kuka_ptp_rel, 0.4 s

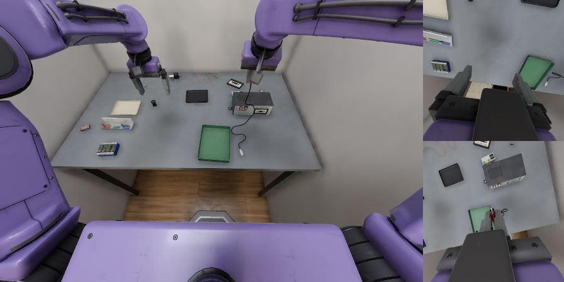R joints 152 22 44 97 -34 -75 77, 554 -128 326, 41 -4 -91, -10 -100 0, 10. L joints 143 7 10 74 12 -83 32, 589 233 243, 0 0 -100, 0 -100 0, 94. Torso joints 709. Camera 120 1 611, 54 1 -84, 1 -100 0

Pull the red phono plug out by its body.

R: PTP_REL {A1 5.97, A2 1.55, A3 6.90, A4 -1.82, A5 0.08, A6 -9.36, A7 6.54}
R: GRIP(0.5)
L: PTP_REL {A1 -0.13, A2 -0.04, A3 0.01, A4 -0.17, A5 0.04, A6 -0.08, A7 0.02}
